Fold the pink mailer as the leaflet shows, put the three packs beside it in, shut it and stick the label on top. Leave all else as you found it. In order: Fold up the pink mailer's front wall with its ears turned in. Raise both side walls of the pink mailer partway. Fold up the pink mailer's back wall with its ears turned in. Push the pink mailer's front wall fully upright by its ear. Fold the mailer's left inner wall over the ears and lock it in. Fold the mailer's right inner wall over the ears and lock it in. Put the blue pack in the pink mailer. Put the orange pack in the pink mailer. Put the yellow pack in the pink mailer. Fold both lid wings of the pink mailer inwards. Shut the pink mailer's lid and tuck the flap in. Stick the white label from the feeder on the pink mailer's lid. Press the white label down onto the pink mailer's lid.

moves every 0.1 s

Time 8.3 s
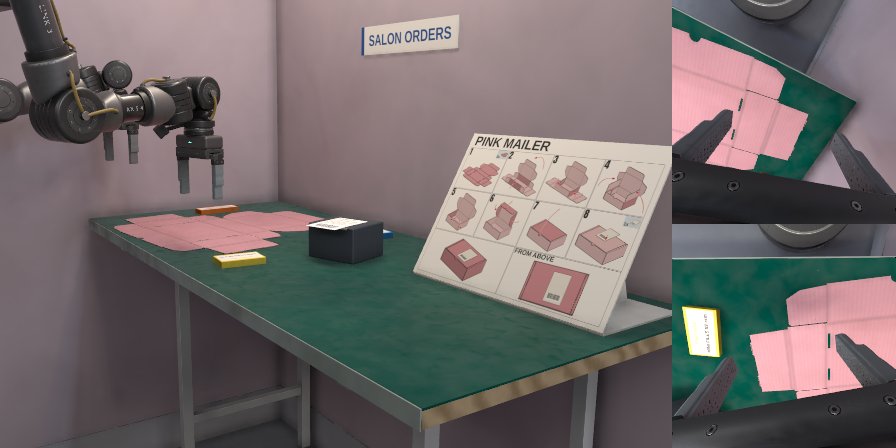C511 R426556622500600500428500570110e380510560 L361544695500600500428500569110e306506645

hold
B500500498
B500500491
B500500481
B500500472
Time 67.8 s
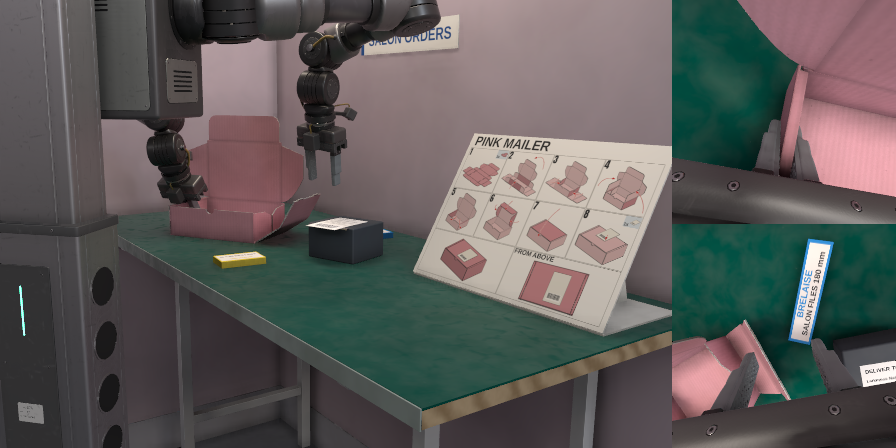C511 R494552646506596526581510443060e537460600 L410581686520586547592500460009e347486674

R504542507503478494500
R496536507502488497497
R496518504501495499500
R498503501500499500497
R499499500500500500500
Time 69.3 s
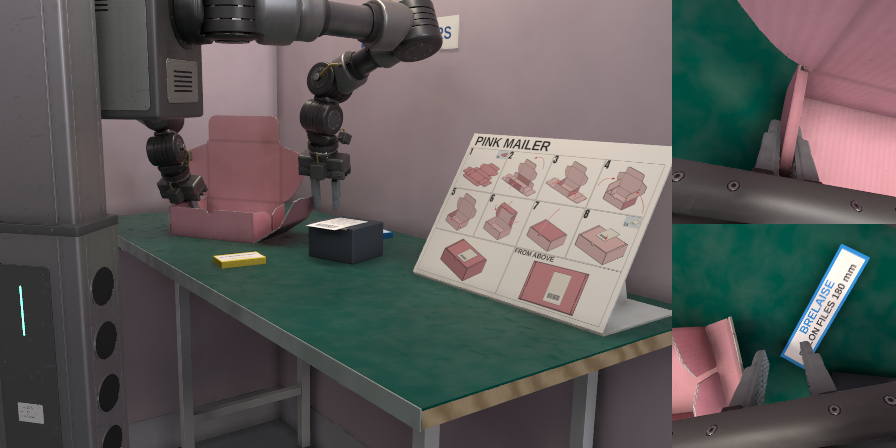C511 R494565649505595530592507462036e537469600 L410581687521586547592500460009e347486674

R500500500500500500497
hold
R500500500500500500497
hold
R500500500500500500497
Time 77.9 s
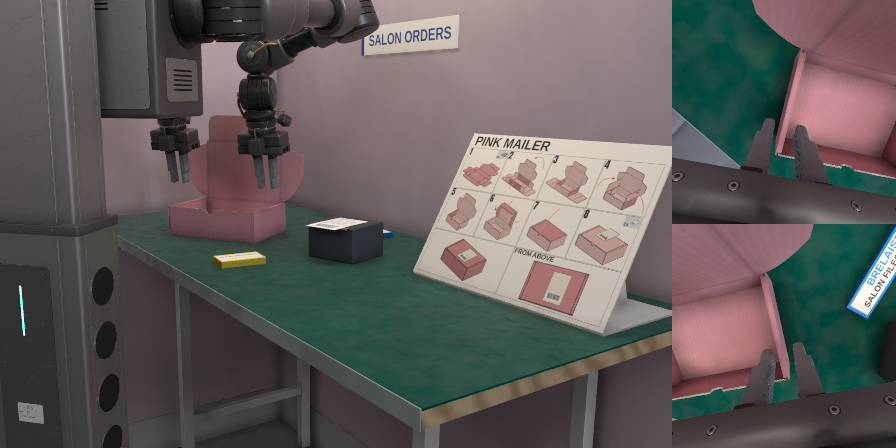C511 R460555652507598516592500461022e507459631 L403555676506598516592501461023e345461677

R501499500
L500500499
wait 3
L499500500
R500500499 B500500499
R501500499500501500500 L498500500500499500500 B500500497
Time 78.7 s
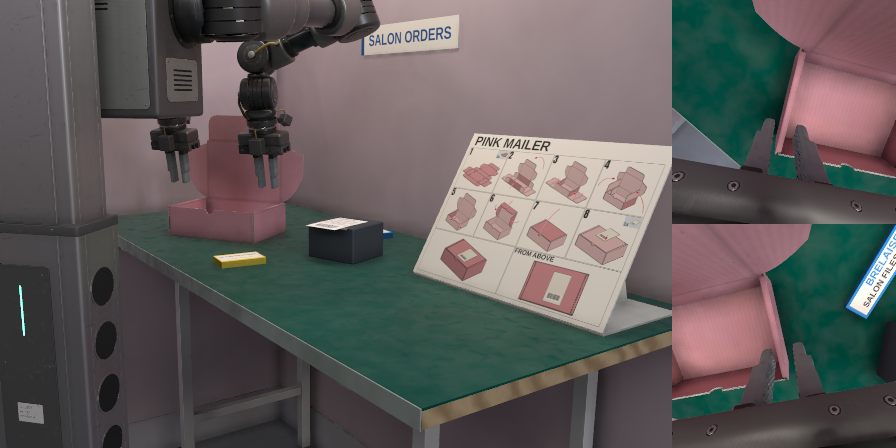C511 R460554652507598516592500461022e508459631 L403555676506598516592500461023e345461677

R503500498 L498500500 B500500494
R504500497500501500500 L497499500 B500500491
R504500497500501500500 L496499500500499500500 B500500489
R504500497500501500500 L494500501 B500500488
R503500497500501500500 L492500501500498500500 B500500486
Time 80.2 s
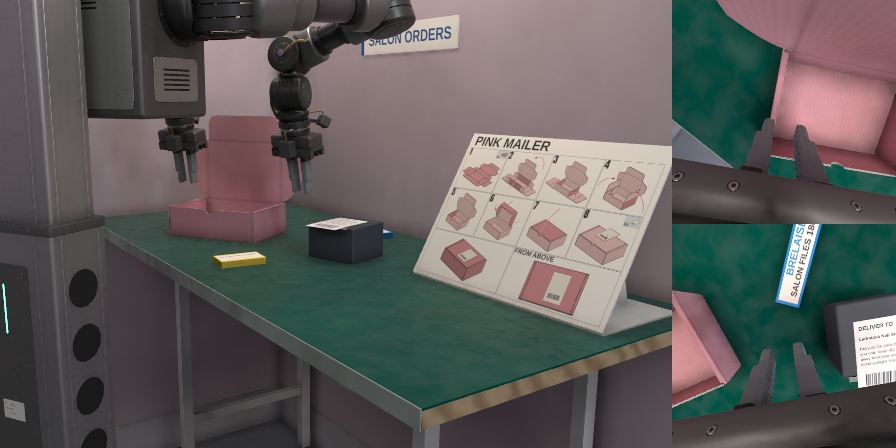C511 R482554632510598514580500441022e524459604 L408555675507598516590501457023e354461687

R500500499 L480500503500495500500 B500500476
L480500503500495500500 B500500477
L479500503499496500500 B500500477
L480500503499496500500 B500500477
L480500503500495500500 B500500477
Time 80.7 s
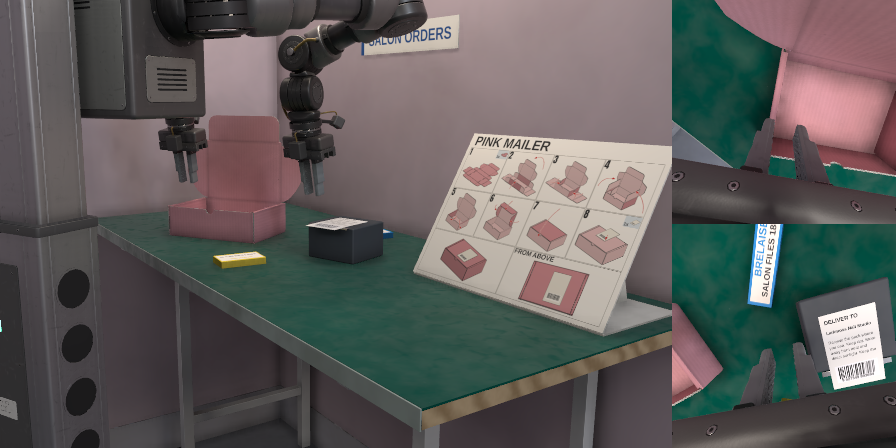C511 R488554623512598513575500434022e528459591 L408555675507599515590500457023e356461692

L481500502500495500500 B500500478
R500500501 L481500503500496500500 B500500479
R499500502 L481500503500496500500 B500500480
R498500502 L481500503500496500500 B500500482
R498499502500499500500 L482500502500496500500e488496501 B500500483
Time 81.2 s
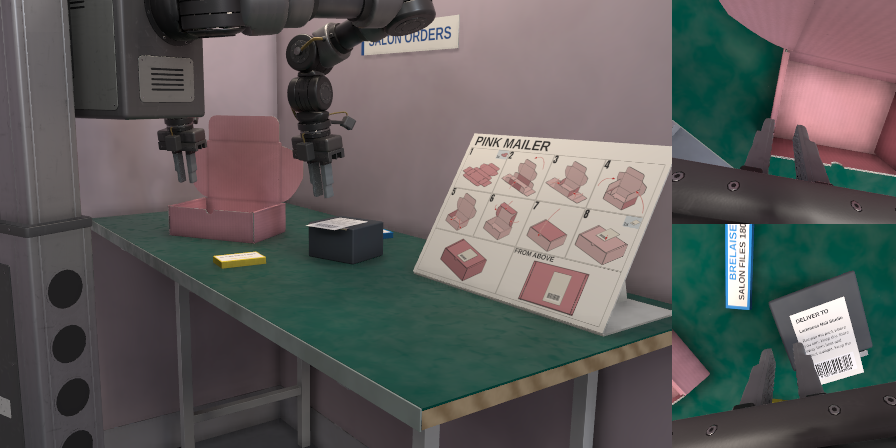C511 R493555616513598512570500428022e530459581 L408555675507599515591500458023e358462696

R498499502 L484500502500496500500 B500500484
R499500502 L486499502500497500500 B500500486
R499500503 L486499502500497501500 B500500488
R498500503500499500500 L487500502500497501500 B500500490
R497500503 L489500502500497500500 B500500492
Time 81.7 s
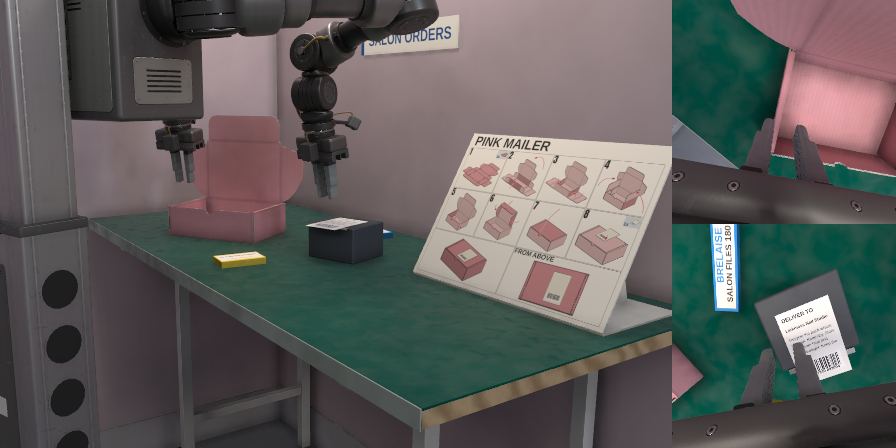C511 R495554613513598512567500426022e531459575 L406554675506599516591501459023e359460698

R498500503500499500500 L491500501 B500500494
R498500503 L493500500500499500500 B500500496
R498500503500499500500 L495500500500499500500
R498500503 L496500501500499500500
R498499503500499500500 L496500501500499500500
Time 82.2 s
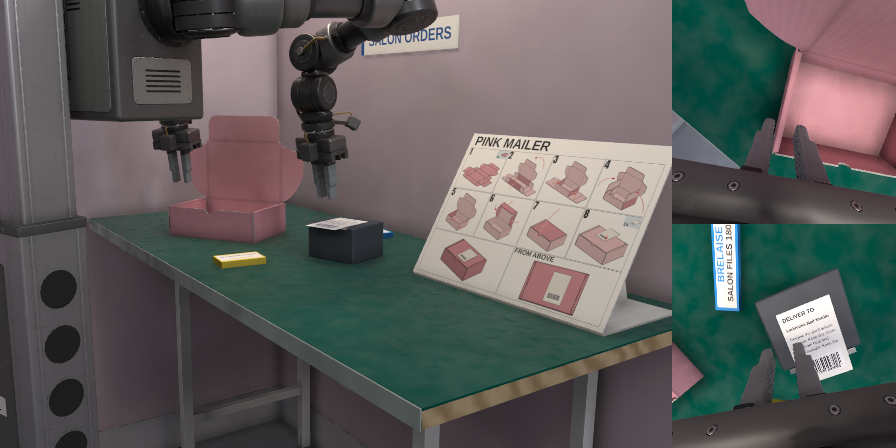C511 R495555613513598512568500426022e530459574 L404555676506599516592500460023e357461699

R499499502
R500500501 L499500500
hold
R500500500
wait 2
R510505524501505499500 L498480511499492498500e491475498
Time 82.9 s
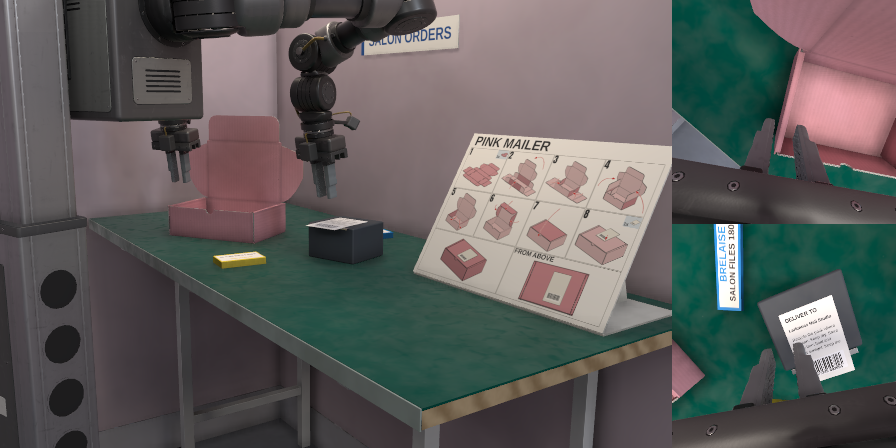C511 R495554614513598512568500427022e530459575 L404555676506599516592500461023e357461699

R521510548502511497519 L496460523499483496500e476459497
R524512558502513496500 L494451529498471494500e466461496
R523512558502513497539 L493453529497461492500e466467494
R524511558503512497500 L495457532496457491500e470471492
R523511553503510497500 L497463536496456491503
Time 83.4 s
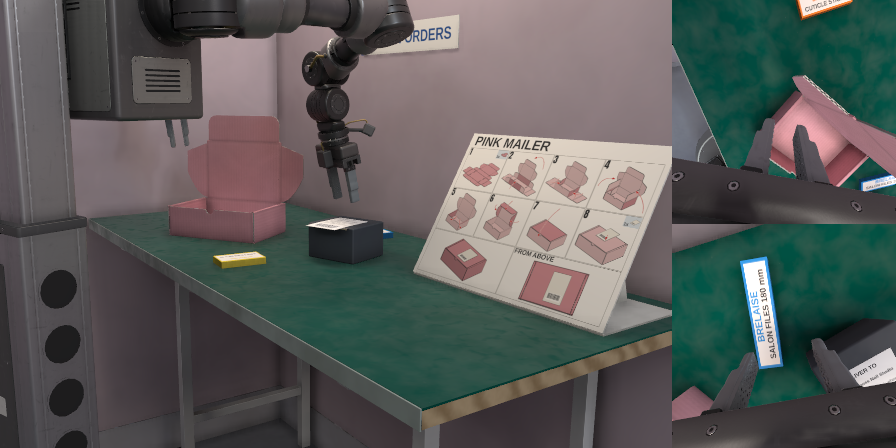C511 R507560643520597511550500414065e520465589 L401531691509598516598488518023e341441696

R514506533502506498500 L501475544496457491500
R505502512 L503488551495456491509
R501500502 L503498554495456491500
L505505553495456491507e502510503
L507517548495457491500
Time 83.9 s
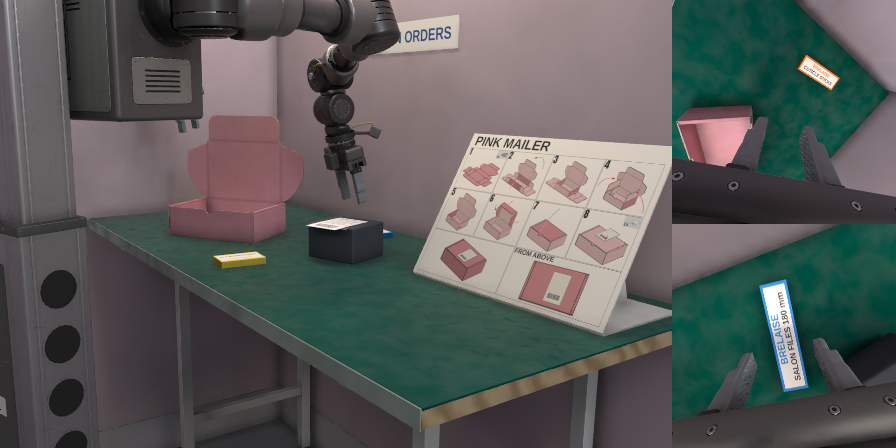C511 R511562651523597512546500411064e515467593 L402525717513598515550480585039e335443696

L509529543495457490508
L509539537495457490500
L509544533494457491506
L510546530494457491500
L511547529494458491507e521534504
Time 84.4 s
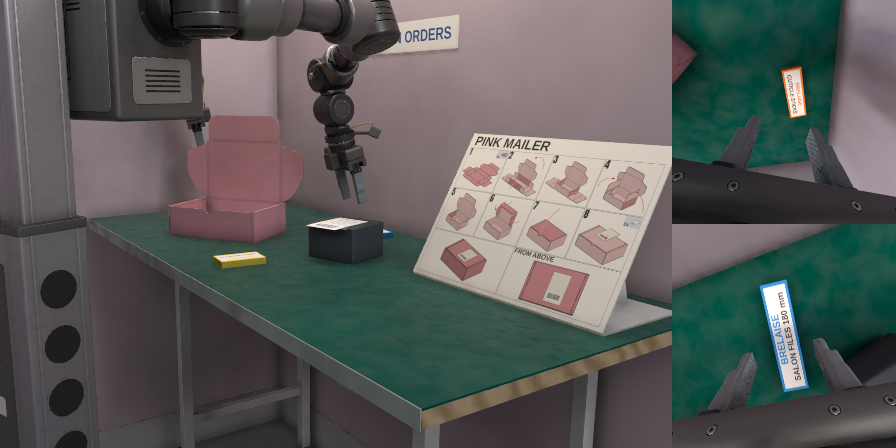C511 R511562651523597512546500411064e516467593 L407545738517597516468490594053e344460699

L510546529495466492500
L509543527496475494500
L506527516498486497500
L503511505
hold
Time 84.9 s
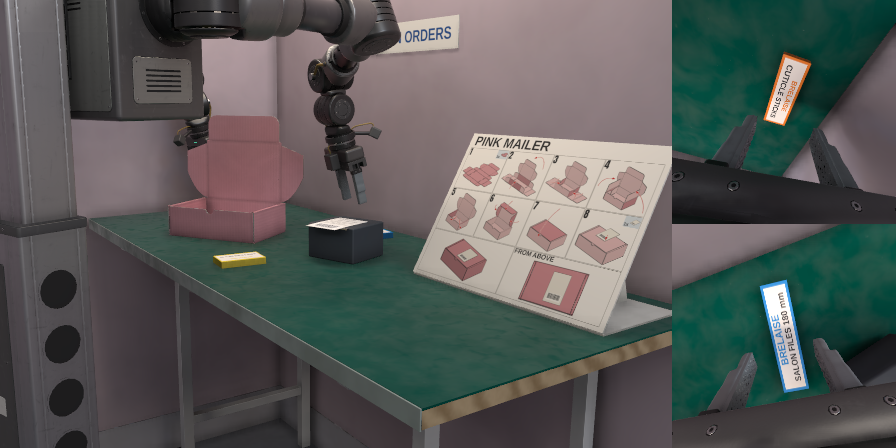C511 R511562651523597512546500411064e516467593 L410562749519597516433500574060e354472699

hold
hold
hold
L501501500
hold
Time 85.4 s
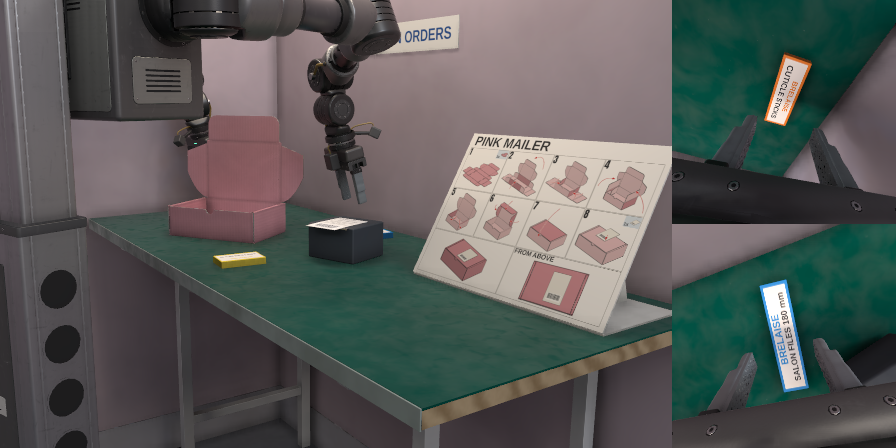C511 R511562651523597512546500411064e516467593 L411562749519597517433500575060e354473699

hold
hold
hold
R500519501
R501537502500501499497
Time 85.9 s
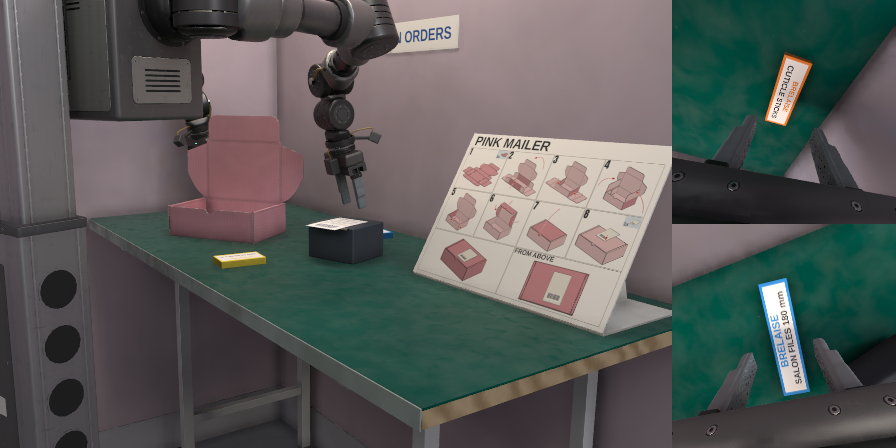C511 R511567651523597512546500411064e515469594 L411562748519597517434500575060e354473699

R501545501
R502542501500500500497
R501531501501500500497 L500500500
R501518500
R500508500500500500497
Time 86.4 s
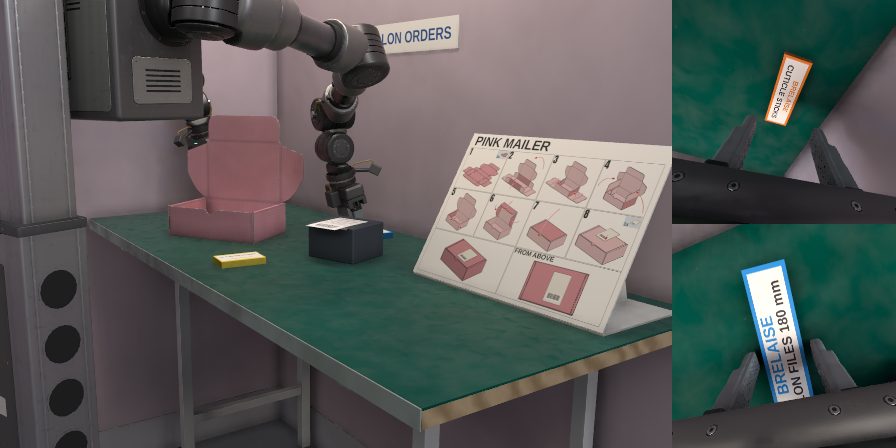C511 R512584652523597512545500411055e511483595 L411562749519597517434500575060e354473699

R500503500
R500501500500500500497
R500500500
R500500500500500500497
hold
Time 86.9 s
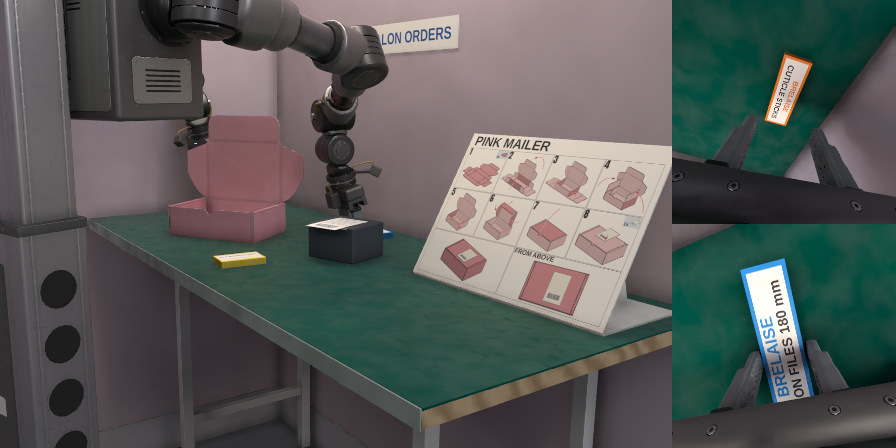C511 R512585652523597511545500411049e510484596 L411562749519597517434500575060e354473699

R500500500500500500497
hold
R500499500500500500497
hold
R500500499500500500497
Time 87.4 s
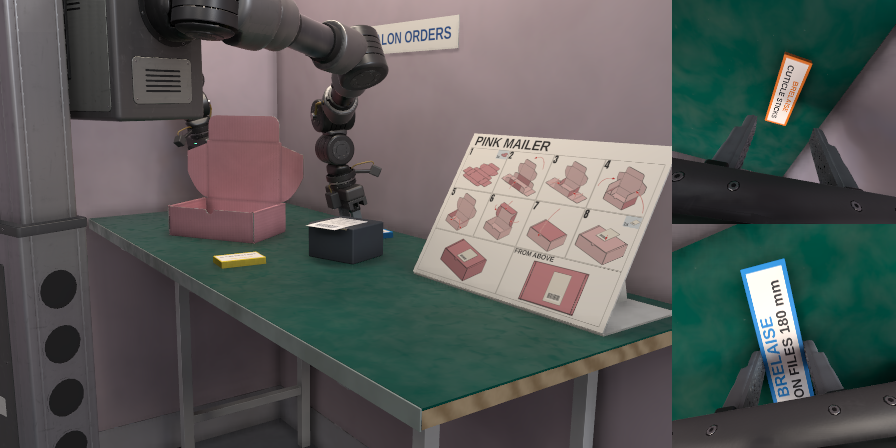C511 R512584652523597511545500411044e510483596 L411562749519597517434500575060e354473699

R500500499
R500498500500500500497
R498480499e505483499
R496457498500499500497e511466496
R493444495500494500500e513457495
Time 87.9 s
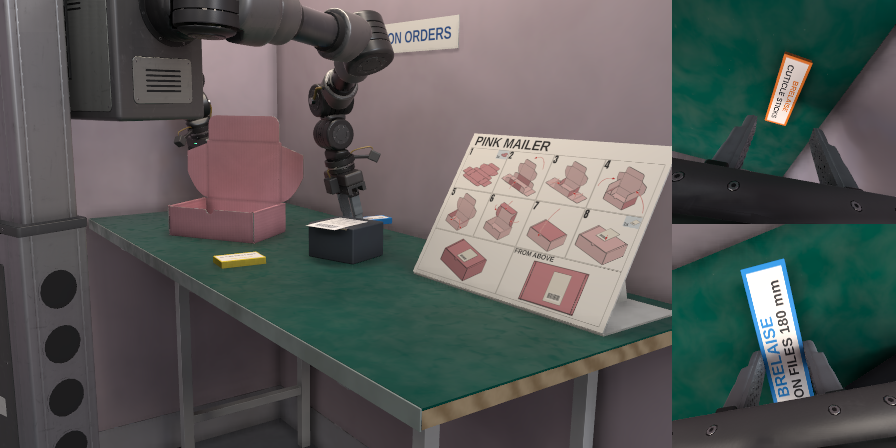C511 R510573652523597512546500411043e513476595 L411562749519597517434500575060e354473699

R488444491498488501500e514457490
R479456481495476502500
R469471472493463503500
R460483467493456504500
R455489469494455504500
